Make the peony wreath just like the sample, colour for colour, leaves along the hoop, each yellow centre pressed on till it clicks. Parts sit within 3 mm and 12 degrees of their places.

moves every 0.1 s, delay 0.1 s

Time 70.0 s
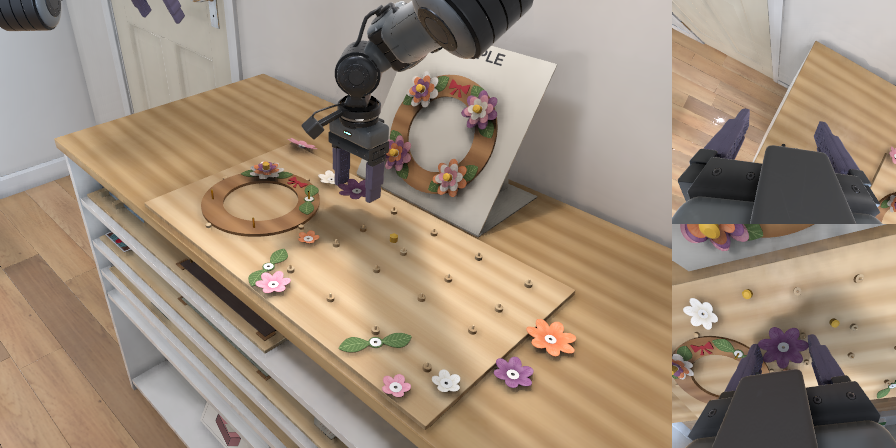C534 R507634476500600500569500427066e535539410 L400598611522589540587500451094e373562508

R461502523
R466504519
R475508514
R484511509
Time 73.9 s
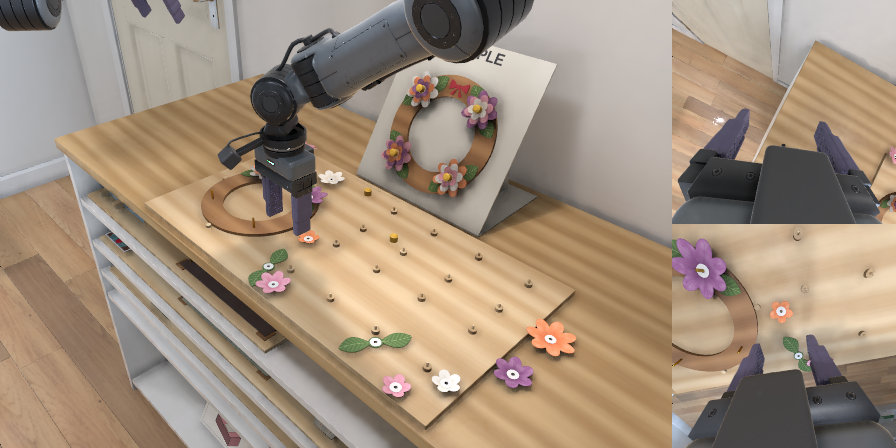C534 R483635446500600500566500425062e535531394 L400598611522589539587500451094e373562508

R492503458
R493505463501501500500
R495507472
R497509482500501500500
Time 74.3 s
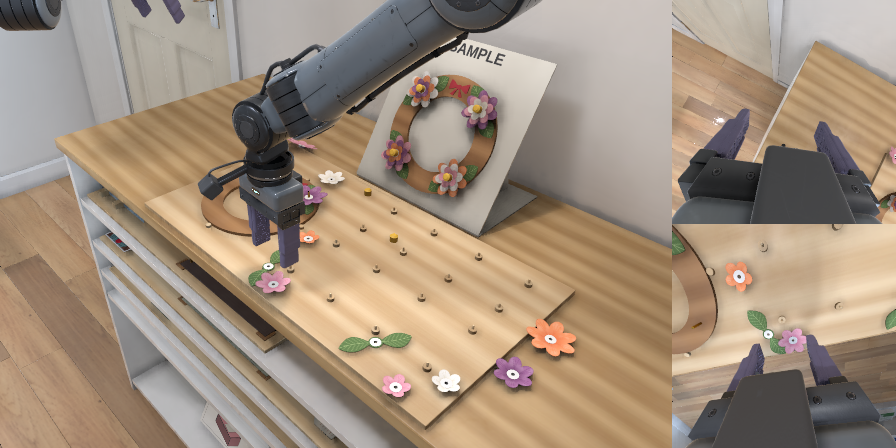C534 R479637430500600500565500424062e537525389 L400598611522589539587500451094e373562508

R498509492
R499507497500501500500
hold
R500501500
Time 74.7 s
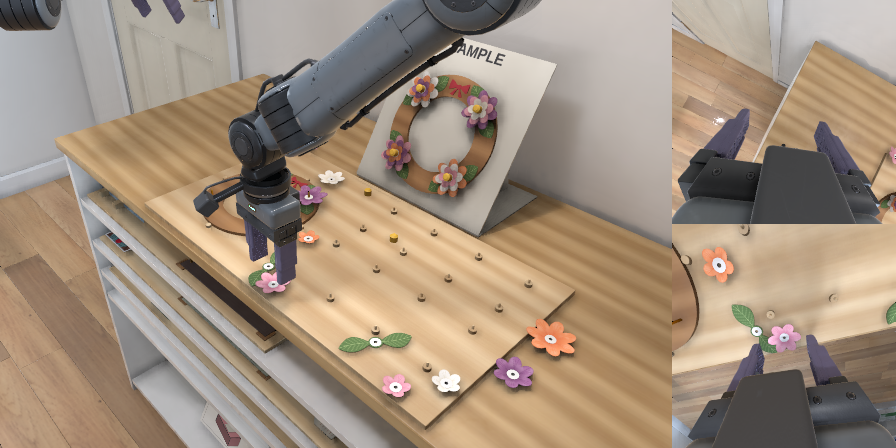C534 R479640427500600500564500423062e535526389 L400598611522589539587500451094e373562508

hold
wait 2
R500506500
R500513500
R500514500
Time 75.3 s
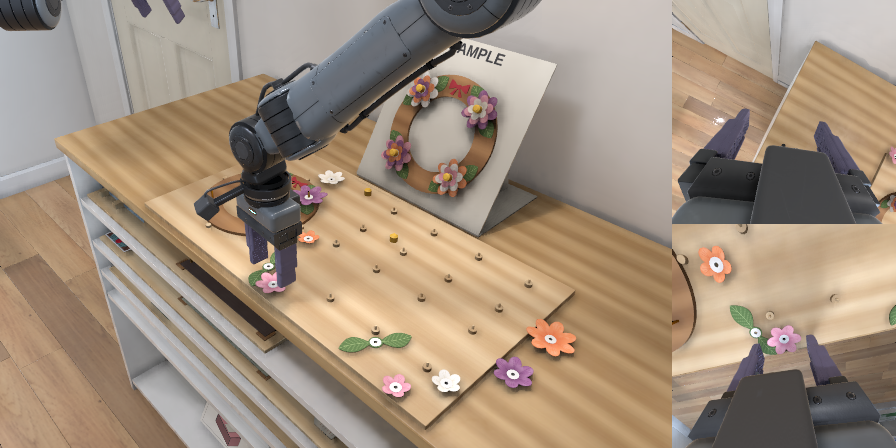C534 R479643427500600500564500423062e534527389 L400598611522589540587500451094e373562508

R500511500
R500508500
R500505500
hold
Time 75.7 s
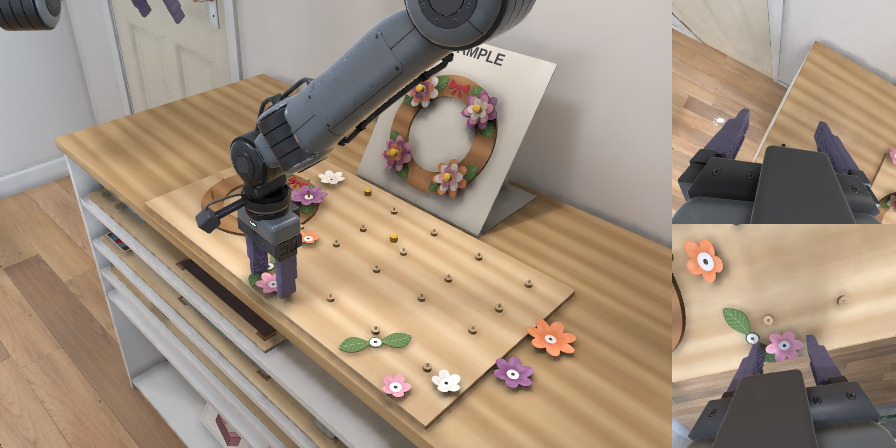C534 R479647427500600500564500423062e533530389 L400598611522589540587500451094e373562508

hold
R500500500500500500489
hold
hold
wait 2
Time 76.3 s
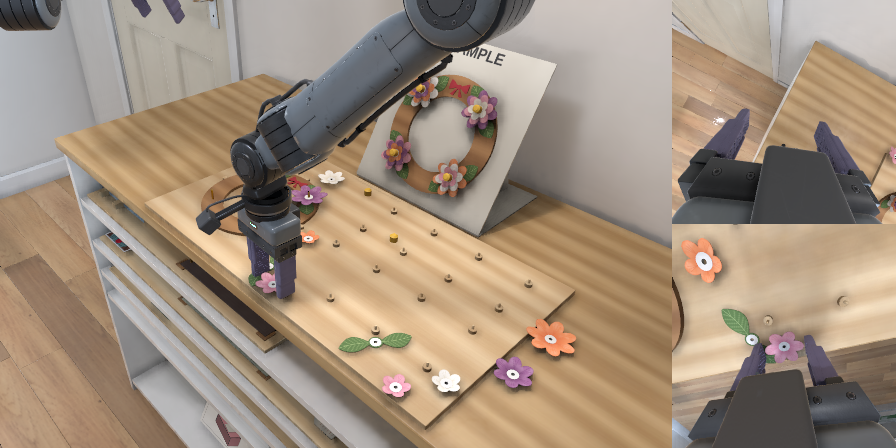C534 R479647427500600500564500423053e533530389 L400598611522589540587500451094e373562508

hold
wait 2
R500493500
R500484502
R502477507500498500500
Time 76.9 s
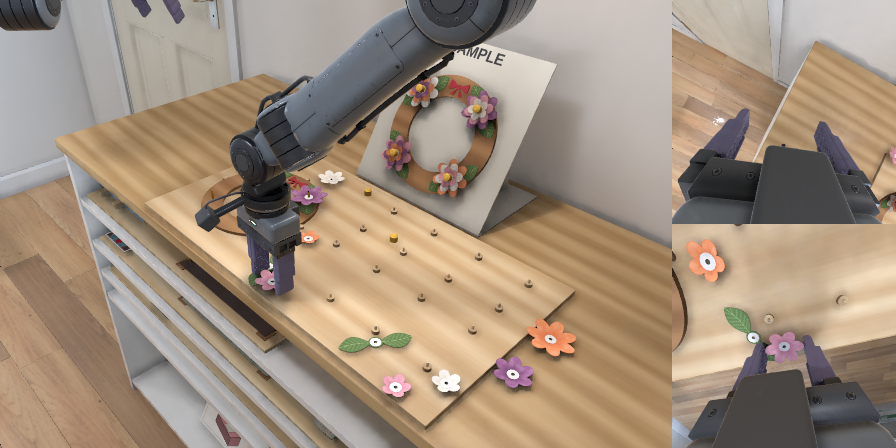C534 R479643428500600500564500423053e534528389 L400598611522589539587500451094e373562508

R503474515500495500500
R506478529500492500500
R507486542500491500500e505508516
R508493549500491500500
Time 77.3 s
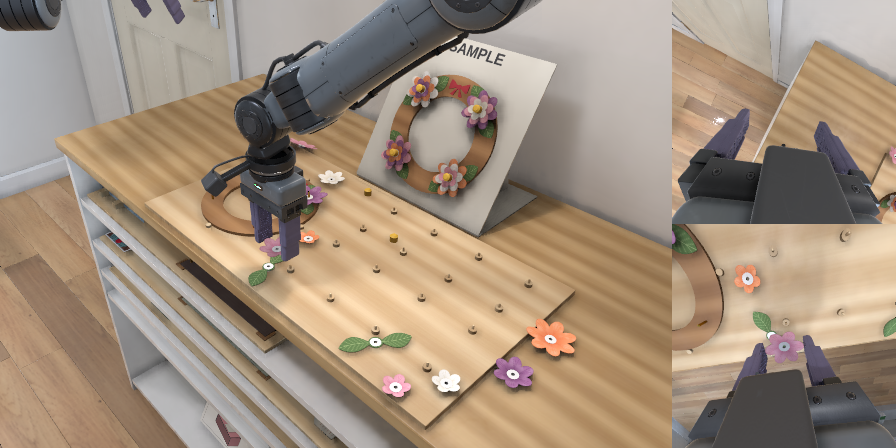C534 R481634440500600500572500431053e537527392 L400598611522589540587500451094e373562507

R510497550500490500500
R510500548499490500500
R509500549499491500500
R509501550499491500500e489526536
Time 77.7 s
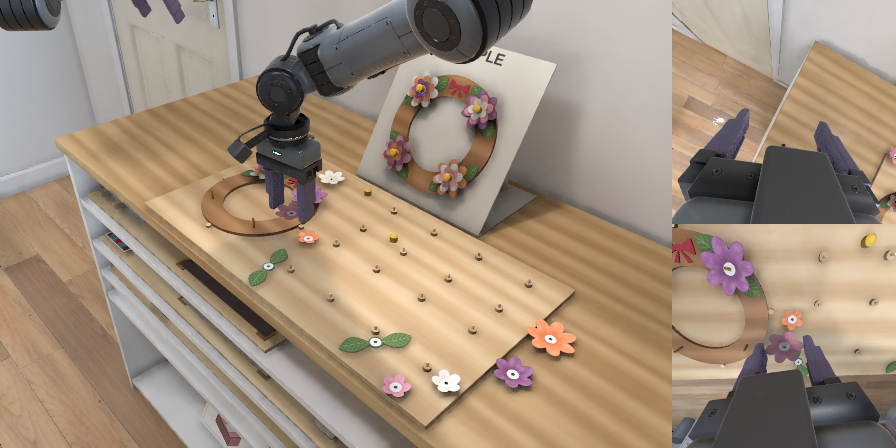C534 R485633462500600500581500442053e533538403 L400598611522589540587500451094e373562507

R509501549499490500500e491522540
R508502545500490500500e492518537
R507505537500491500500
R505508527499491500500
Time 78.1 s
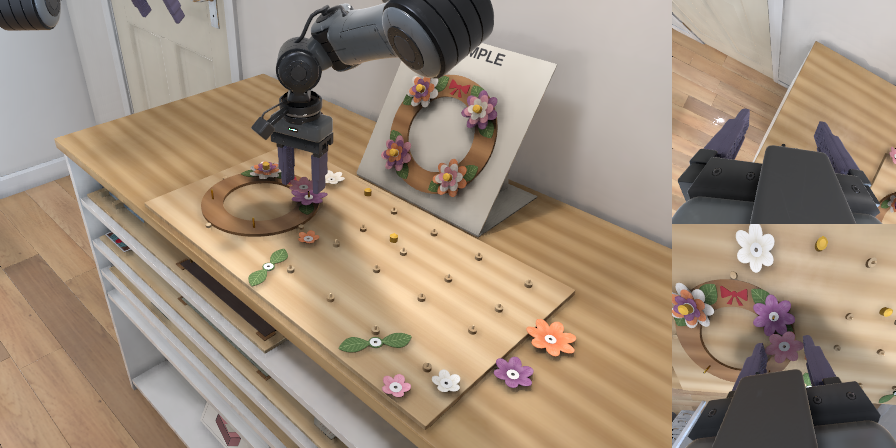C534 R489635482500600500589500455053e530546419 L400598611522589539587500451094e373562507

R503510519500492500500
R501510509500494500500
R501507501500496500500
R500504500
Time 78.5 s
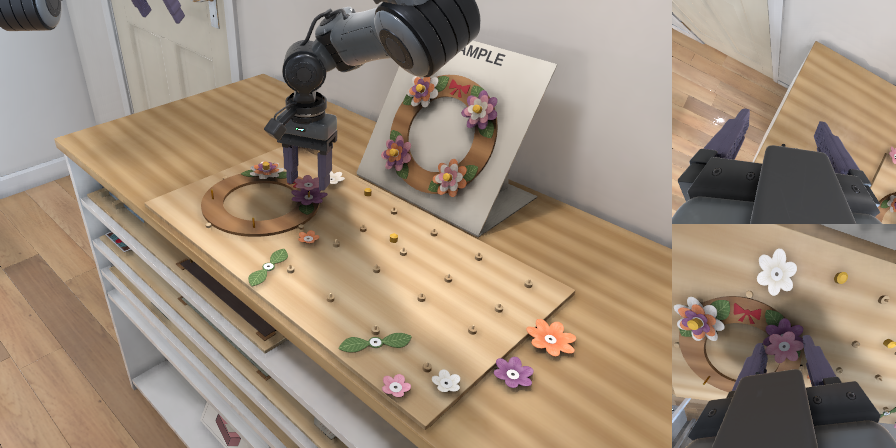C534 R490638487500600500593500464053e529547424 L400598611522589540587500451094e373562508

R500502500500499500500
hold
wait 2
R500501499
R500502499500499500500
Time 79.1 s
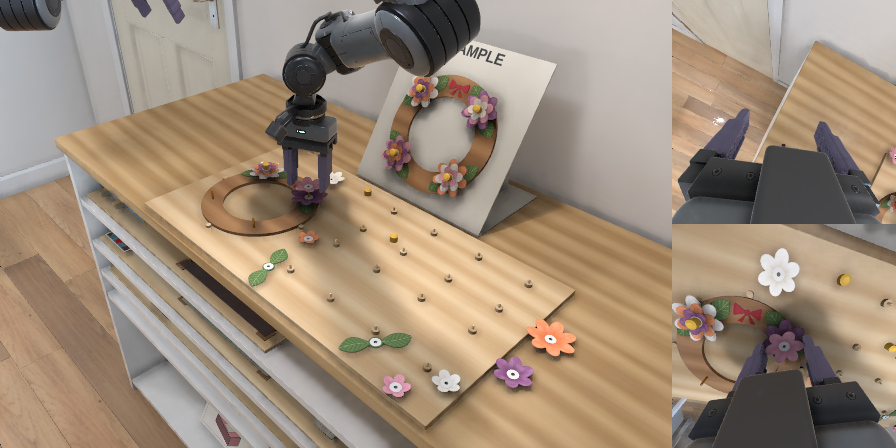C534 R490639487500600500593500464053e529547424 L400598611522589540587500451094e373562508

R500504500
R500505500
R500505500
R500505500
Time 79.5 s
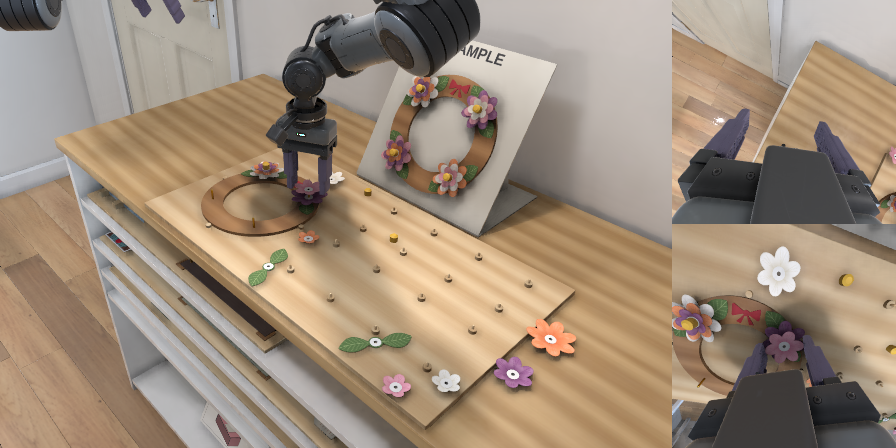C534 R490641486500600500594500465053e529548424 L400598611522589540587500451094e373562508

R500506500
R500505500500500500507
R500503500
hold
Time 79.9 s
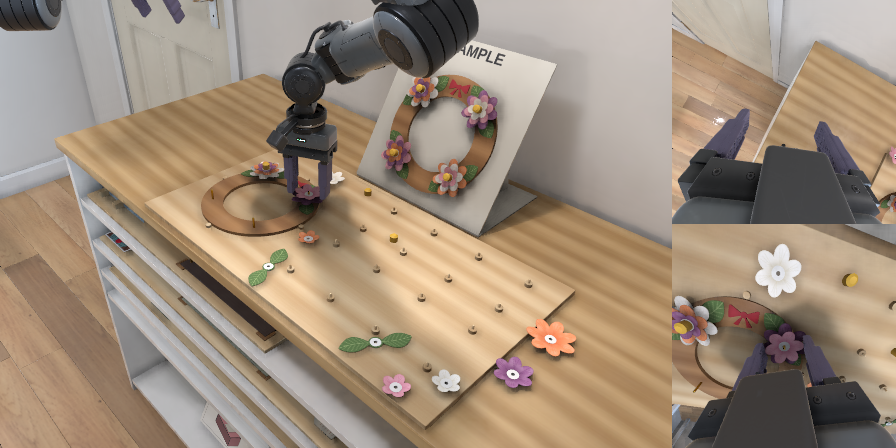C534 R490643487500600499594500465053e528548424 L400598611522589540587500451094e373562508

hold
hold
hold
hold
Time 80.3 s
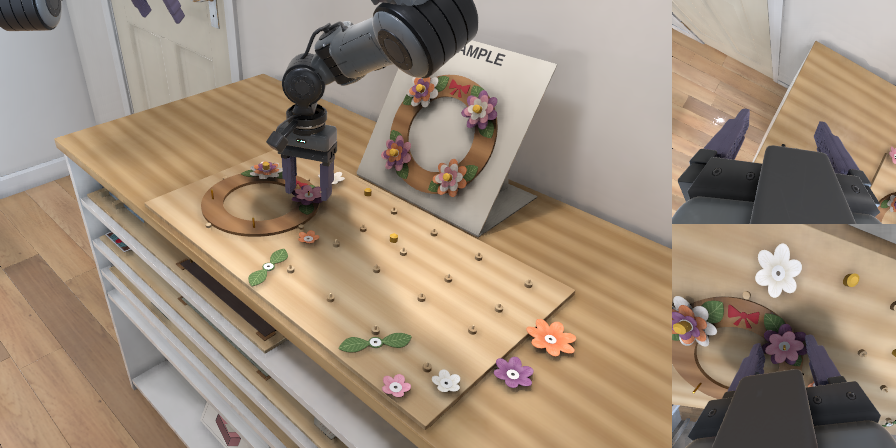C534 R490643487500600500594500465060e528548424 L400598611522589540587500451094e373562508

hold
R500493500
R501485498500500500483
R505483489500498500500
R511485477500495500500
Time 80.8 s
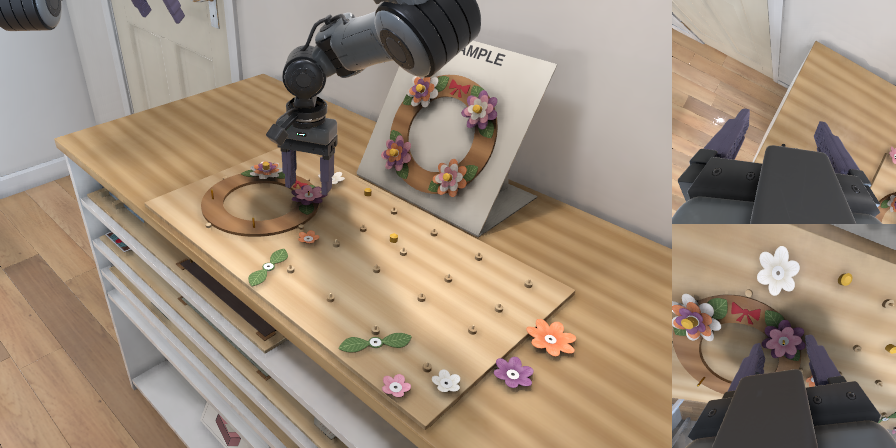C534 R491638485500600500594500467055e530546422 L400598611522589540587500451094e373562508

R516490465500493500500
R519495459500492500500
R520498455500492500500
R521499455500492500500
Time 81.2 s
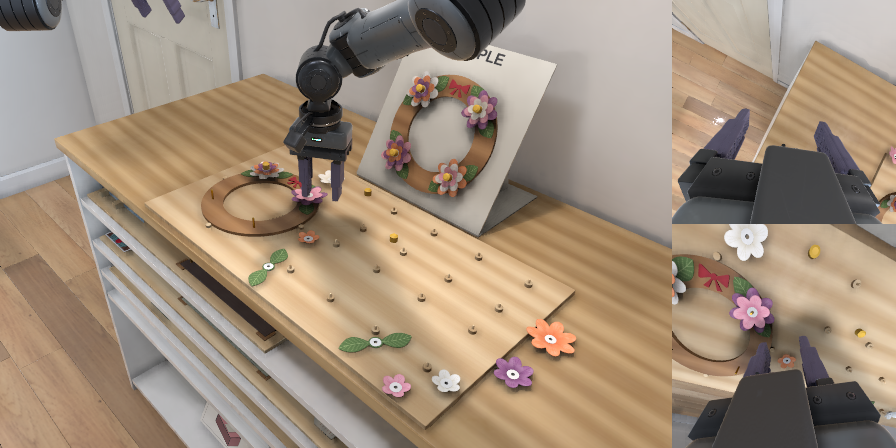C534 R499635467500600500597500478043e539535408 L400598611522589539587500451094e373562508

R521500455500491500500
R520500456500491500500
R520500456500492500500
R520500456501492501500
